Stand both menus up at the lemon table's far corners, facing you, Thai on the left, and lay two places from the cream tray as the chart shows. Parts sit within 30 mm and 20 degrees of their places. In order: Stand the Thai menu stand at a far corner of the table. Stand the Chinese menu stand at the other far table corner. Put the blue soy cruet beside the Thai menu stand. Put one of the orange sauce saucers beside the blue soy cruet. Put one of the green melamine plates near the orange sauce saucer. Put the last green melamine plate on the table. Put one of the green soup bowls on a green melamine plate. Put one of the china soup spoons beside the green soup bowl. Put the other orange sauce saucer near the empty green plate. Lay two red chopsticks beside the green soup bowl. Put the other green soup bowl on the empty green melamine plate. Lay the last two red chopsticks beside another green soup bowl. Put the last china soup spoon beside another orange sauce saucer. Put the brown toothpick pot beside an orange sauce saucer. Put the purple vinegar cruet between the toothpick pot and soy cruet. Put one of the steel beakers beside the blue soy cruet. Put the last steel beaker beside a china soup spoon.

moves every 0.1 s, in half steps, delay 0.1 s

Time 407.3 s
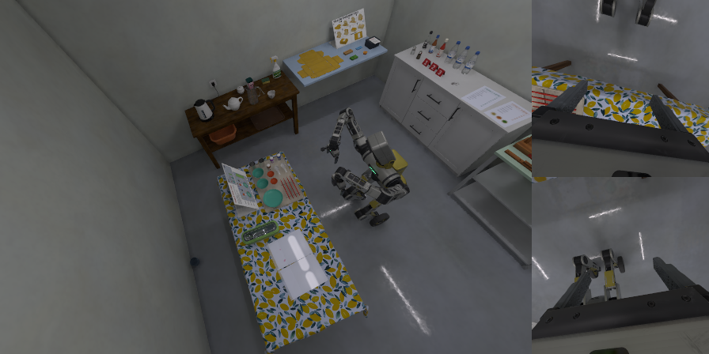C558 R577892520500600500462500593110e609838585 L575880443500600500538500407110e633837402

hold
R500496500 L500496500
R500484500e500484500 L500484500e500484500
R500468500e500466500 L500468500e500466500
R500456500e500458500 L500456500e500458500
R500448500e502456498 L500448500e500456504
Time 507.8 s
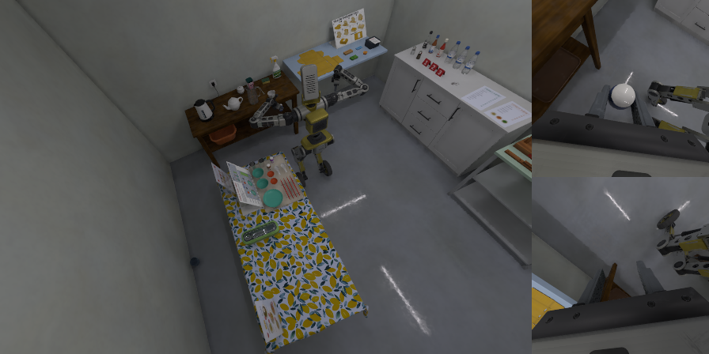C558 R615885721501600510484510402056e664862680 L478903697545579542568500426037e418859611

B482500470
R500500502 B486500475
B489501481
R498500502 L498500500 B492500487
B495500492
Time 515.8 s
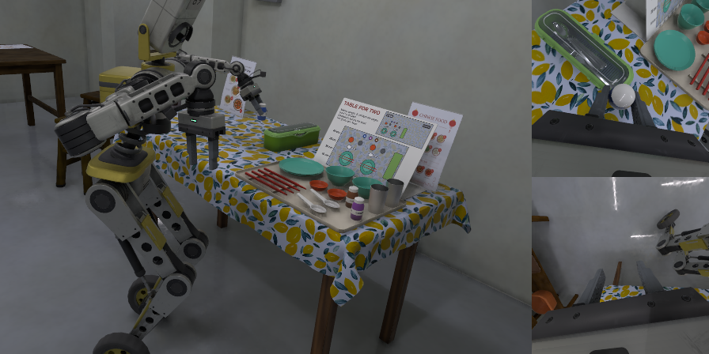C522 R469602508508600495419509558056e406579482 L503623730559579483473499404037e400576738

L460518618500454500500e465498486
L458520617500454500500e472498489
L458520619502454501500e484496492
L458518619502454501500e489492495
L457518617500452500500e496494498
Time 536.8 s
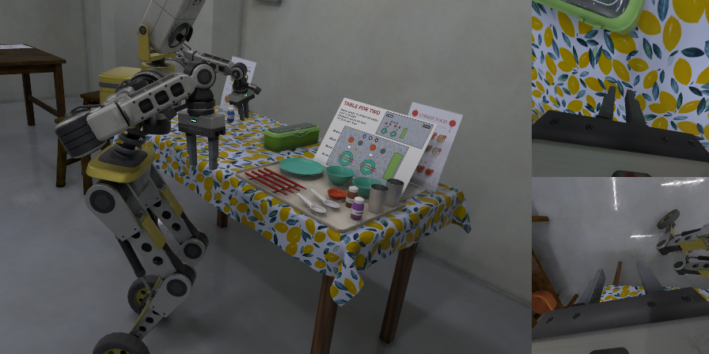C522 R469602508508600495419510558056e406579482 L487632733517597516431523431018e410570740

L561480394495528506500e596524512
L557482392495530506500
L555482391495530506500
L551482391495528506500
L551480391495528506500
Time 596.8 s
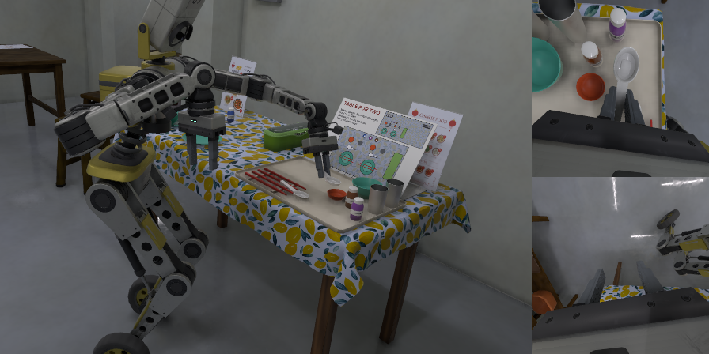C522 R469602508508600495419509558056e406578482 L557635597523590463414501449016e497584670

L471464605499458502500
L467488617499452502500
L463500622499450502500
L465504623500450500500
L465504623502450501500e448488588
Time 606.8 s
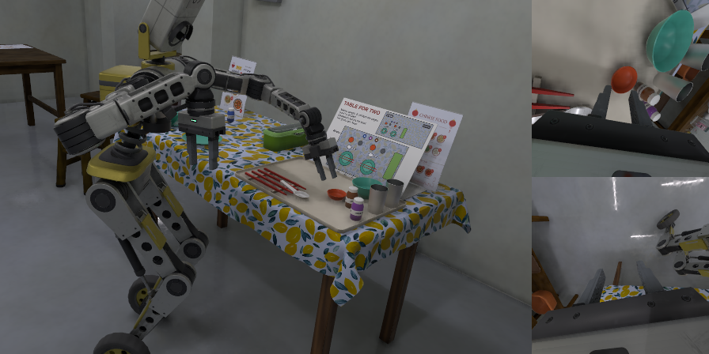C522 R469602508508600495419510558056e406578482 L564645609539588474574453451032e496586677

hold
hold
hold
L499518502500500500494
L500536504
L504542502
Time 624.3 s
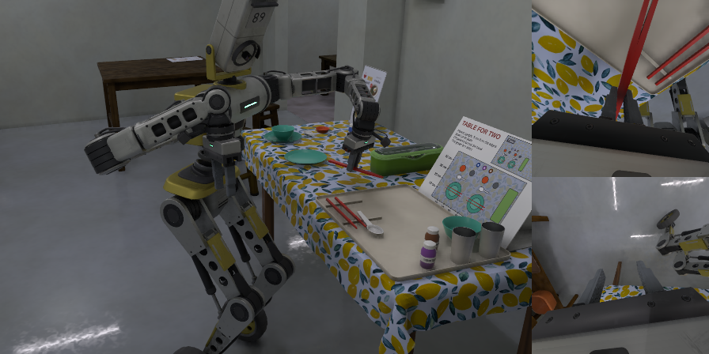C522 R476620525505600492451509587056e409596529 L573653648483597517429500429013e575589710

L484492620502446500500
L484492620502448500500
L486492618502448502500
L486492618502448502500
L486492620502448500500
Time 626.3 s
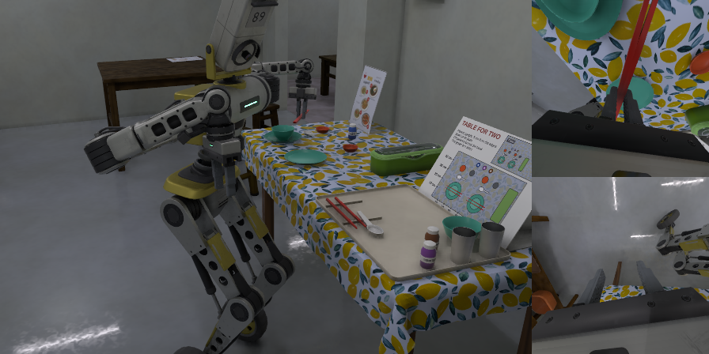C522 R476620525505600492451509587056e409596529 L539643774493597476596500472013e477590758

L452494608502446500500e504498502
L452508606502448500500e516504508
Re500502500 L458528598502452502500e528512510
L474556566502468502500
L490578530502486500500
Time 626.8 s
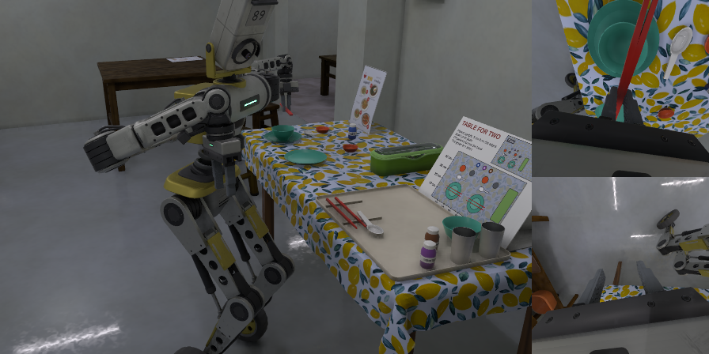C522 R476620525505600492451509587056e408596529 L525646805506597476597500525013e480593759

L498580510502496500500
L502568502
L502550500
L500534500
L500518500
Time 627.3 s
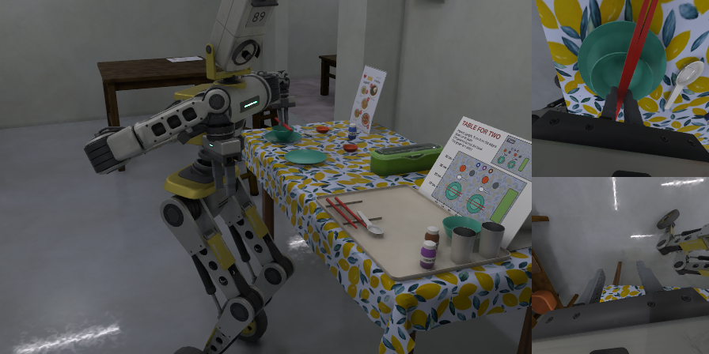C522 R476619525505600492451509587056e409596529 L524663807507597477596500528013e482600760

hold
hold
hold
hold
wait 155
L500500500500500500519
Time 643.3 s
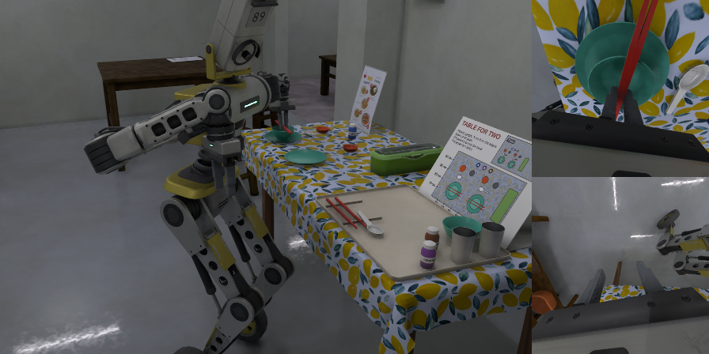C522 R476620525505600492451509587056e409596529 L524665807507597477596500528013e482601760

hold
hold
hold
L500498500
L500474504
L498442508
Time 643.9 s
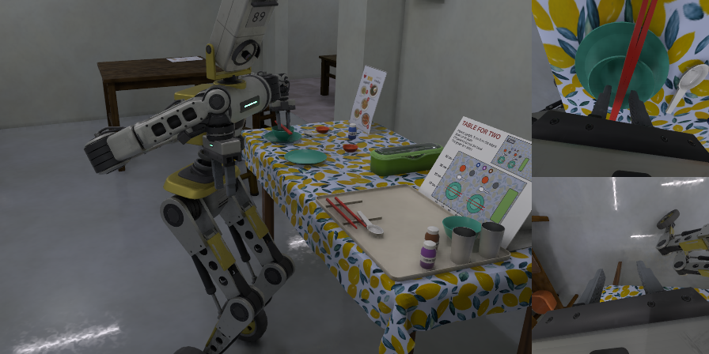C522 R476620525505600492451509587056e409596529 L524664807507597477596500528032e482601760

L508420496500508502500e500468502
L526410476500518502500
L550438452500534504500
L570478428500548506500
L584504416500556508500
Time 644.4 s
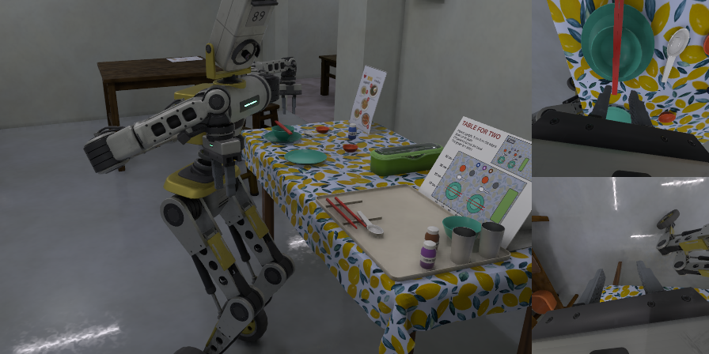C522 R476620525505600492451509587056e408595529 L534646798498597477600503504032e484591760

L584512414500558508500e542502510
L584512416500558506500
L584512418502558506500
L580510414504558506500
L574506412504558504500e562502504
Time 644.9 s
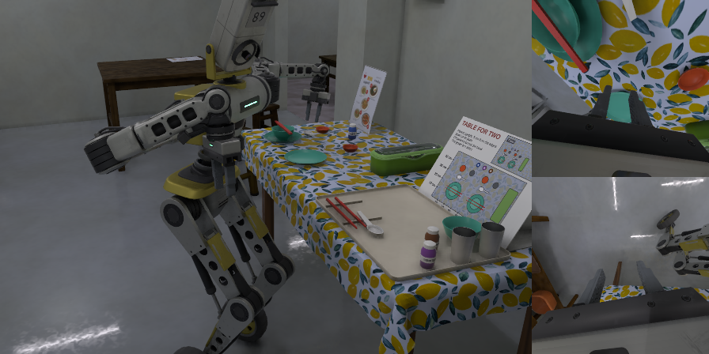C522 R476619525505600492451510587056e409596529 L555648777481597484589510455032e495590763

L562498406502558500500e554508502
L550490398502556496500e542502498
L538484390502556492500e536498498
L530478384500558492500e532502498
L528476384498558490500e542504496
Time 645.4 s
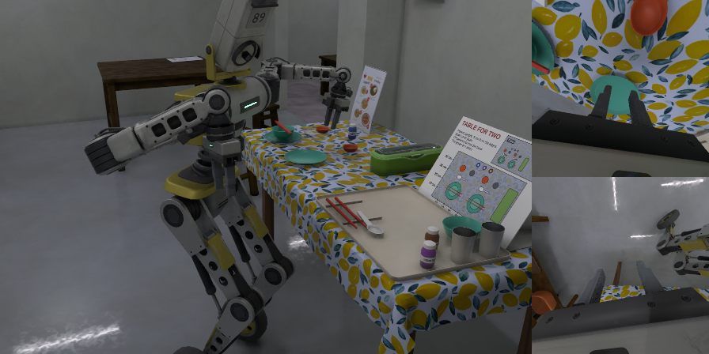C522 R476619525505600492452510587056e409596529 L569646748479598500551511415032e509590763

L526476384498556490500e552508492
L526476382496556492500
L528476382496556492500
L528476380494556492500
L526476380494556492500
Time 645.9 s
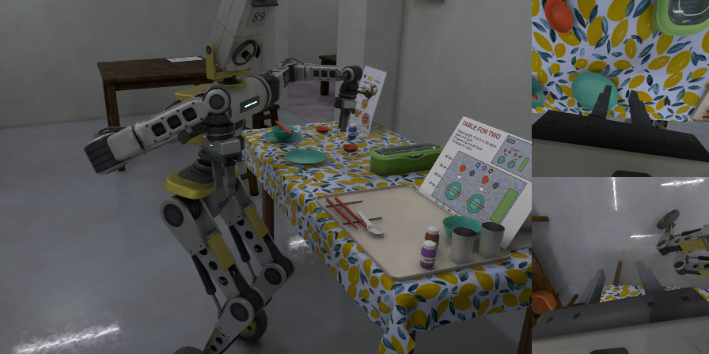C522 R476620525505600492451509587056e409596529 L577639715490599507499506400032e526591760

L526476380492556494500
L528476380492558494500
L526478386492554494500
L522480396492548496500
L518482412494542498500e558492444
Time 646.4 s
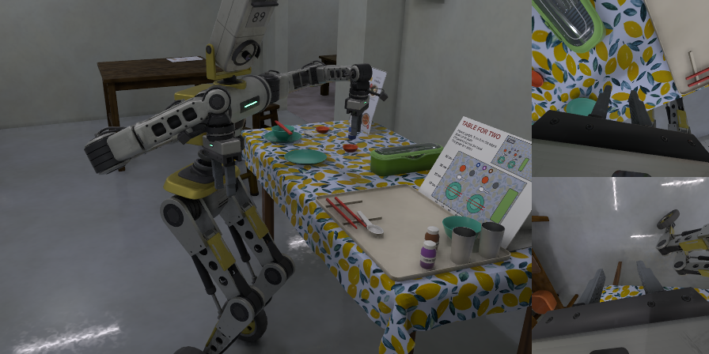C522 R476620525505600492451510587056e409596529 L584633683498600503449502414032e551592746

L516486428494534498500e544490452
L510492454496520498500
L504498482498508498500
hold
hold
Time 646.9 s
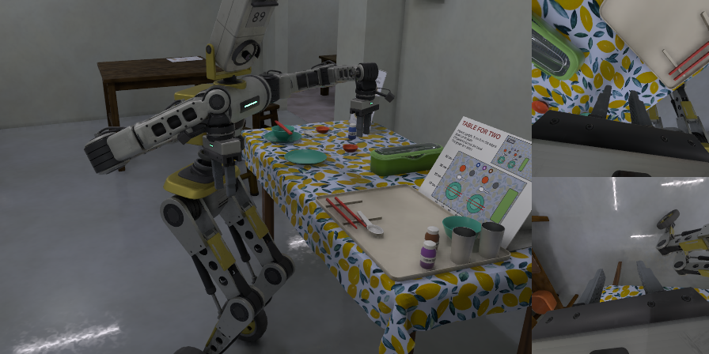C522 R476619525505600492451510587056e409596529 L587630669500600500431500428032e561590735

hold
B497500495
B491500483
B484500468
R496500500 L498498498 B476501454
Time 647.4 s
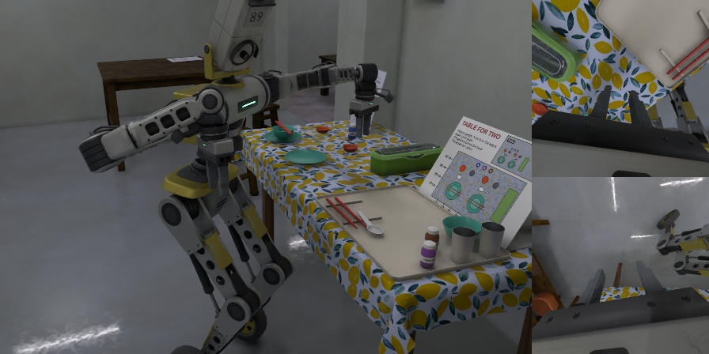C522 R470620526504600492455509589056e405595531 L585631666500600500429500430032e562590734

R496500500 B470502443
B467502436
B465502431
R500500500 L500500498 B464502430
B465502433
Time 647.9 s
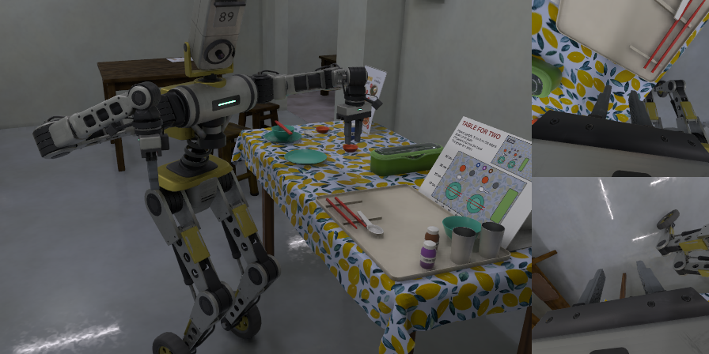C522 R427620539502600491477509597056e367596557 L572630647500600500414500449032e566590720

B469502439
B474502448
B480501460
L502500502 B487500474
R502500498 B495500489
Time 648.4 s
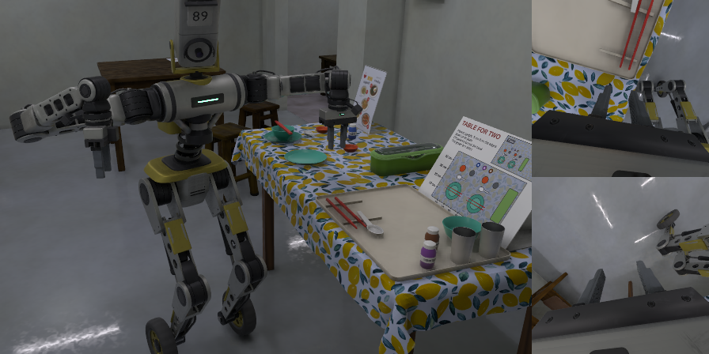C522 R394619557501600490497510599056e337596590 L558630635500600500406500467032e566590705

R504500498 L502502502 B505500497
B516500497
B528500493
B539500489
B549499486
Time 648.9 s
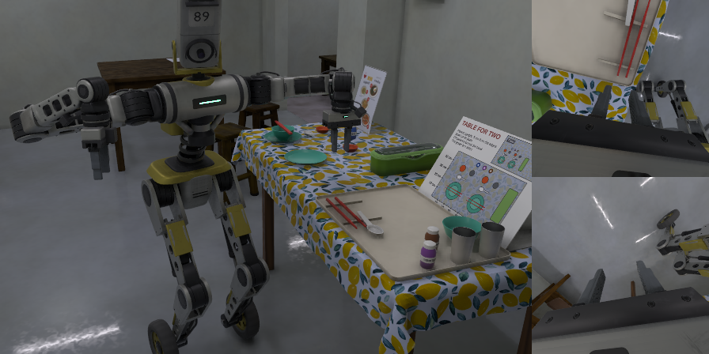C522 R396619552500600490499510600056e337596589 L562630625500600500405500469032e570590698

B555499484
B560499483
B562499482
B562499482
B560499483
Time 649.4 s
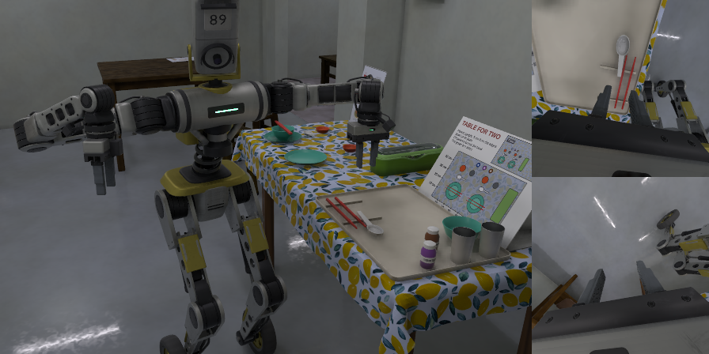C522 R406619527500600491505509599056e349596569 L576630590500600500403500475032e588590663

R500500500 B555499485
B548499486
B538500489
B528500492
B516500495
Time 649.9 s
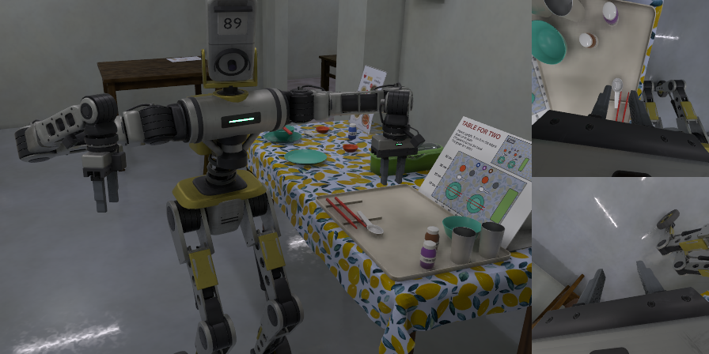C522 R413620506499600491511509599056e359595549 L586631560500600500402500481032e602590630

B506500500
B500500509
B499500521
B499500533
R502500498 B500500545
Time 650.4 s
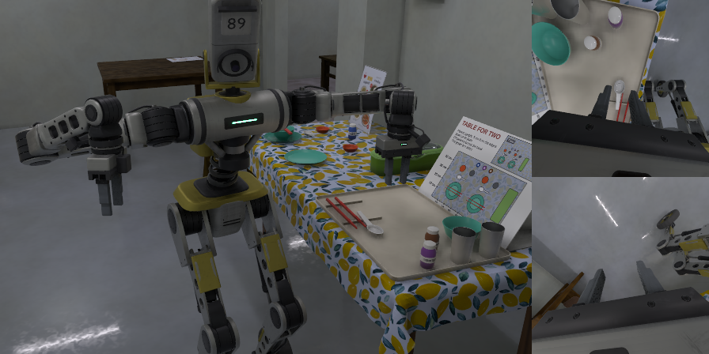C522 R417620502500600491507509599056e362596543 L588630562500600500403500477032e604590629

L500500502 B500500555
R502500500 B500500563
B500500569
L500500502 B500500573
B500500574
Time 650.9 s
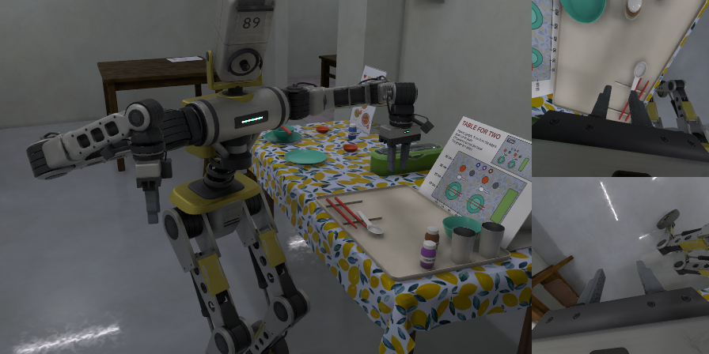C522 R444620492502600491484509598056e379595520 L596630590500600500411500455032e596590658

R500500500 B500500573
B499500569
B499500563
B500500555
L500500498 B500500545
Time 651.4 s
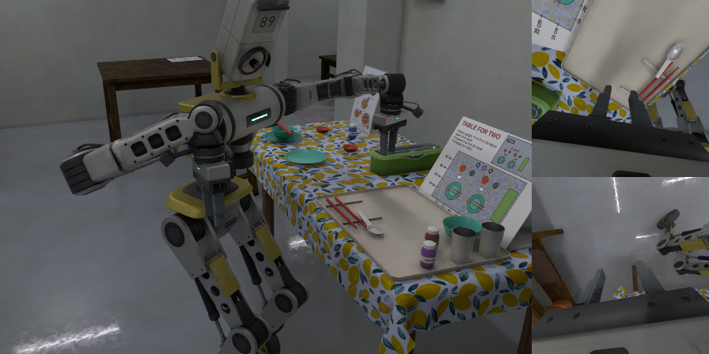C522 R476619488504600492458509590056e406595498 L596630624500600500426500433032e578590689

B500500534
R498500500 B499500522
L502500498 B500500510
R498500500
L500500498
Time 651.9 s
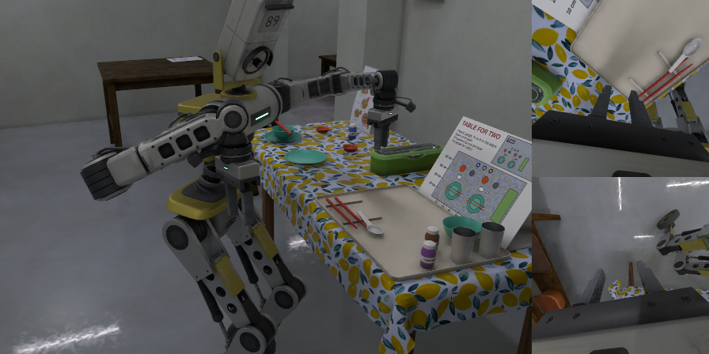C522 R487620489505600492450509586056e419595491 L594630635500600500432500426032e568590700

hold
hold
hold
L514500478498488502508
L532504454494474506500
L548520432490460508500
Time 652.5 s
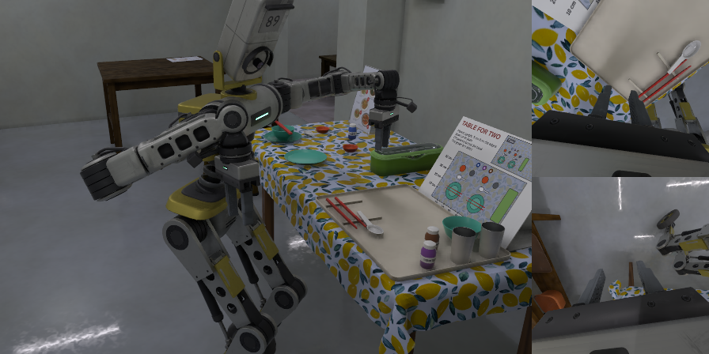C522 R487619489505600492450510586056e419595491 L596630633500600499435499424032e570590698

L556534418486452506500
L562544410484448506500
L564546408484446506500
L566546408484446502500
L566546408484446500500
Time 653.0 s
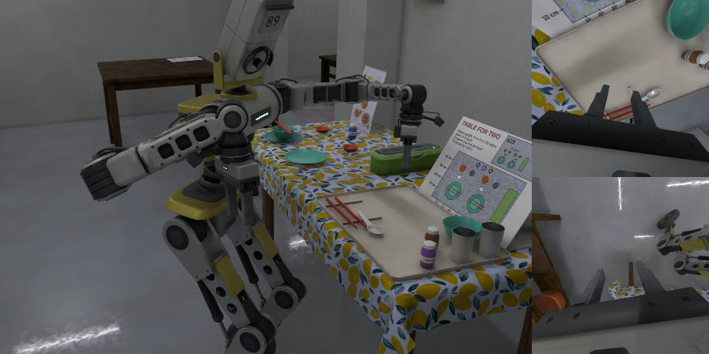C522 R487620489505600492450510586056e419595491 L611639610495599486475485404040e580595681

L566544410484448498500
L566542416484450498500
L558540426484454496500e510516440
L550536436486462494500
L538536452490472496500
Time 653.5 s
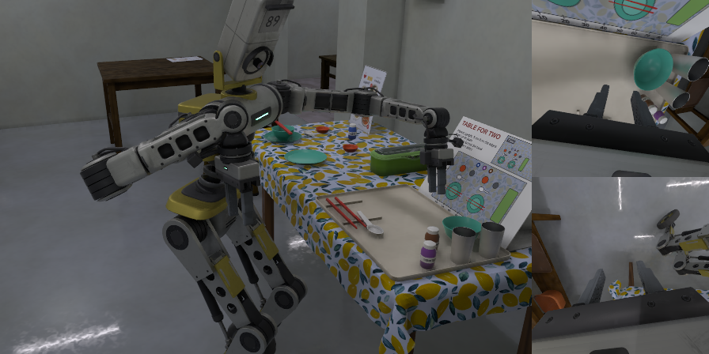C522 R487619489505600492450510586056e419595491 L630652585507595471525470408040e585601659

L524534470494480498500
L512520486
L504506496500498498500
hold
hold
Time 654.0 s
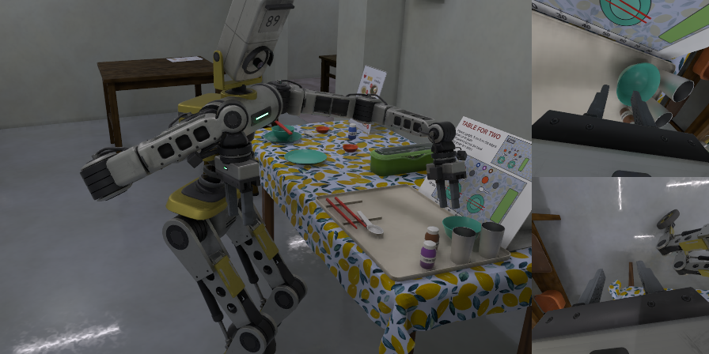C522 R487620489505600492450509586056e419595491 L634658579512594468535466413040e585603654

L504516498
L508534494500498498500
L506540492
L506536492
L506530494
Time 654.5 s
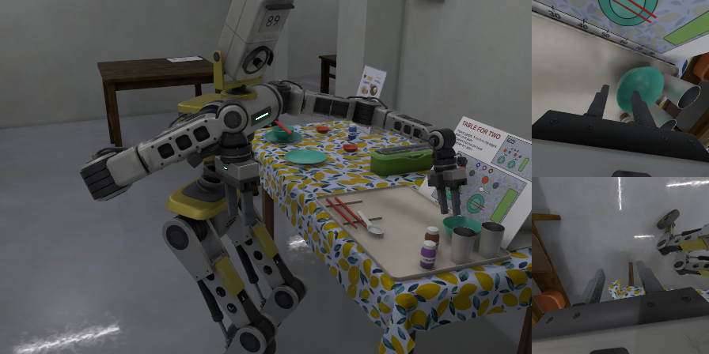C522 R487620489505600492450509586056e419595491 L635664578513594469536466413040e584606652

L504522494
L502512496
hold
hold
hold
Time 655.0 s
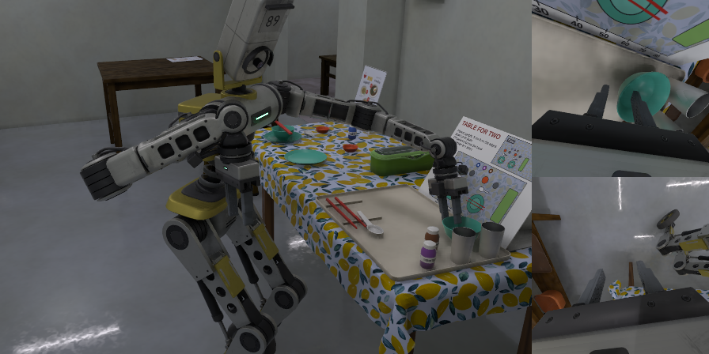C522 R487620489505600492450509586056e419595491 L636669576513594469535466413040e584608649

L500500500498500500460
hold
hold
hold
L498488502
L498462502500502502500
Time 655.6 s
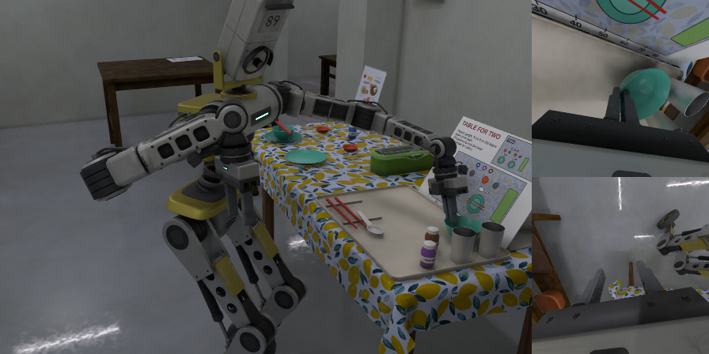C522 R487620489505600492450509586056e419595491 L636668576514594467535465413005e584608650

L488446522500506500500
L468454562500514500500
L456472594500520500500
L448486608500522502500
L444494610500524502500
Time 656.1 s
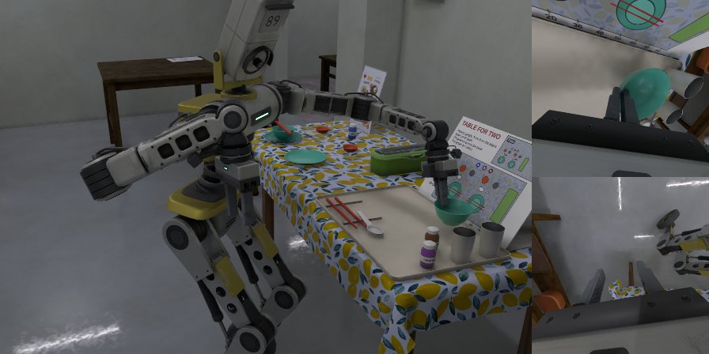C522 R487620489505600492450509586056e419595491 L630658588511594467527465410005e583604666

L444496612500524502500
L444498614500524502500
L446498612500524500500
L446498612500524500500
L444498614500524502500
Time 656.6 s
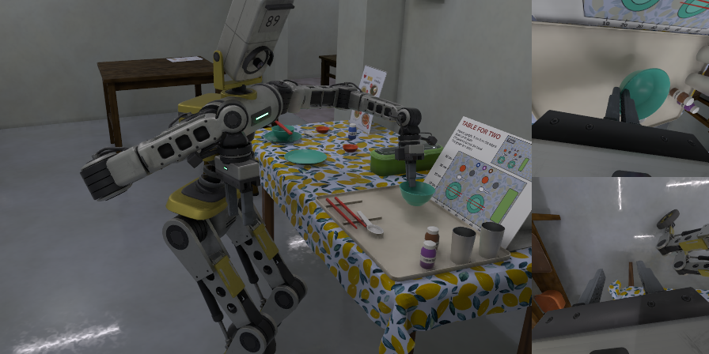C522 R487620489505600492450509586056e419595491 L615657619503594465506465406005e570601696

L444498614500524502500
L444498612500524500500
L444498612500524500500
L446498614500524502500
L446498614500524502500e420470540
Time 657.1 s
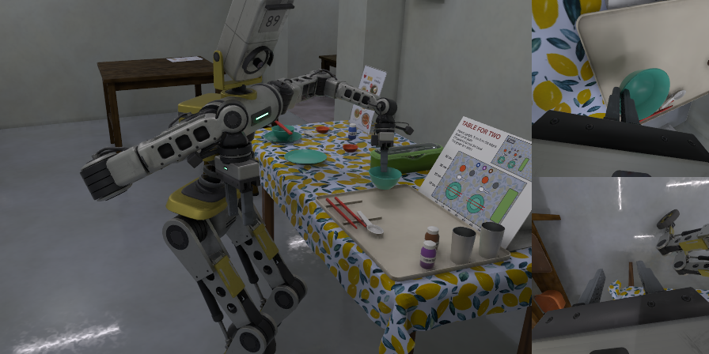C522 R487620489505600492450509586056e419595491 L600656651495594466485465407005e549592716

L446498614500524500500
L446498612500524500500
L444498614500522500500
L446498614500522500500
L446498612500524500500e440488508
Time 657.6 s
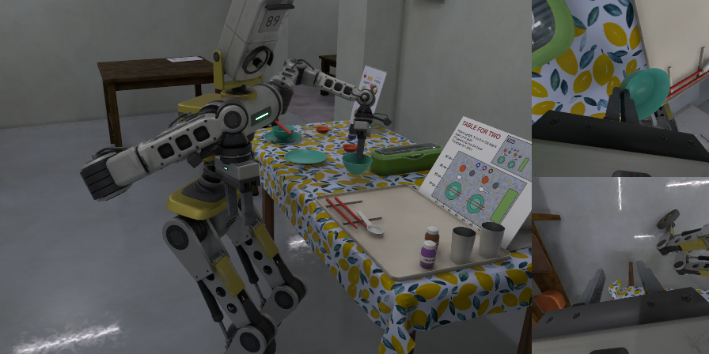C522 R487620489505600492450509586056e419595491 L585656682488594467465465413005e527584724

L446498612502524500500
L446498612502524500500
L446496612500524502500
L448498614500524502500
L448498614502524500500e476500500
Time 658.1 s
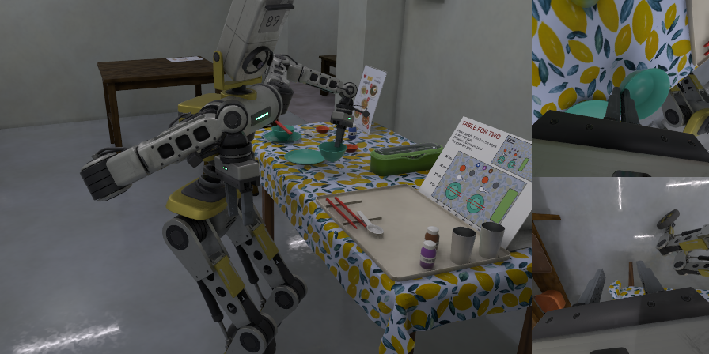C522 R487620489505600492450509586056e419595491 L570655714481594471447465423005e513580726

L446500612502524500500e480504500
L450508604500522500500e492506500
L458522592500520500500e504514502
L472538564502514500500
L490554526
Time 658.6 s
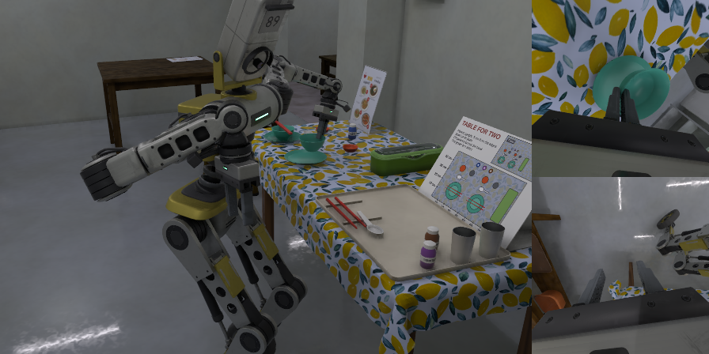C522 R487619489505600492450510586056e419595491 L555658745475594476431465437005e510583726

L500554504
L502544498
L500528500
hold
hold
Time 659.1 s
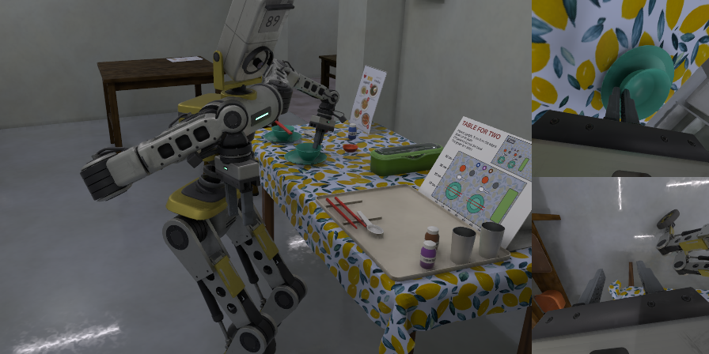C522 R487620489505600492450509586056e419595491 L555669747474594476430465438005e513586726

hold
L500500500500500500500
hold
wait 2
L500502500500500500525
hold
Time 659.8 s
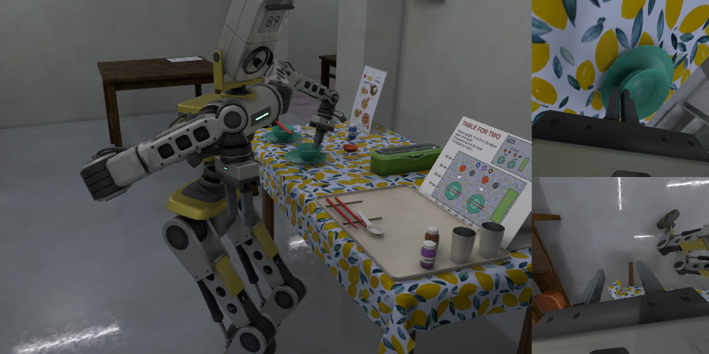C522 R487620489505600492450509586056e419595491 L555669747474593475430464438005e514586726

hold
hold
L502488502502500498500
L508462506504500498500
L514444494504502500500
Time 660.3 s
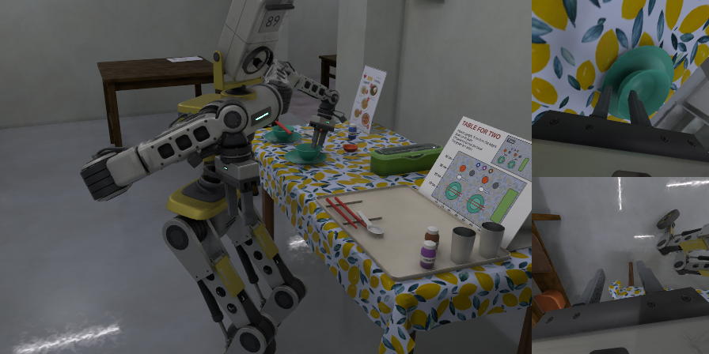C522 R487619489505600492450510586056e419595491 L555667747475594476430465438030e513584726

L518448456506506500500
L522462422508508500500
L524482402510510500500e486480496
L526498392512512500500e502490498
L528504388512512502500e518496500
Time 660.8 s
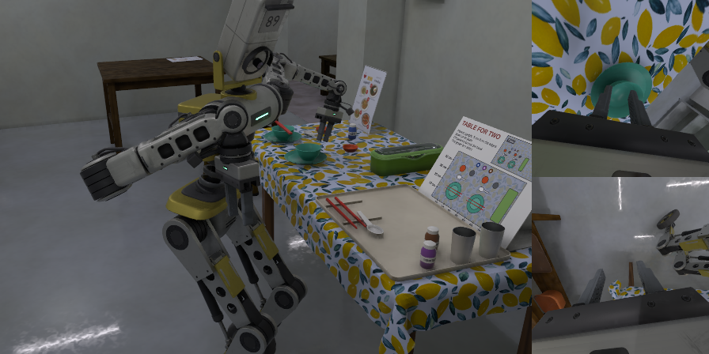C522 R487620489505600492450509586056e419596491 L561657729474595486425470440030e509578725

L528504388512510500500e534502500
L528506388512510500500e546508500
L526506390510512500500e558514498
L528504390510512500500e568522496
L528504390512510498500
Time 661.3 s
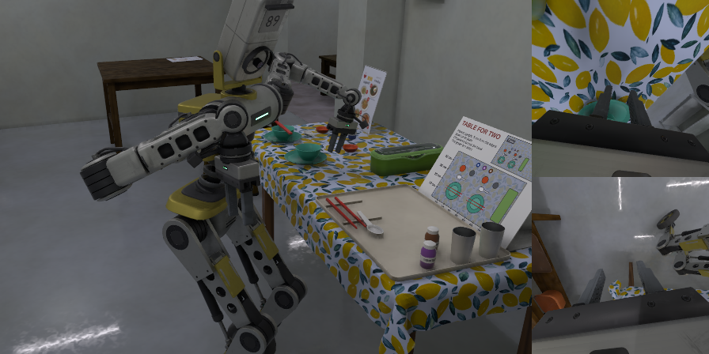C522 R487620489505600492450510586056e419595491 L568658698472596501419477446030e524581725

L528504388512510498500
L526504388512510498500
L524504388512512498500
L518506388512512498500
L512506388512510498500
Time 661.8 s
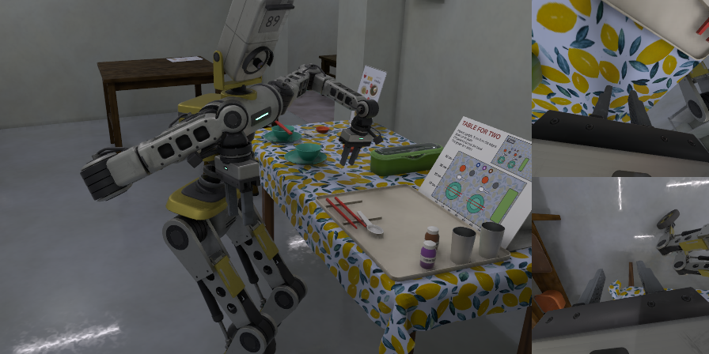C522 R487620489505600492450510586056e419595491 L575659670475596514414484452030e545591718

L502504388512510498500
L492504386512512498500e590548406
L484504388512512496500e582538394
L476504388512512496500e574524384
L470504390512512496500e566502376
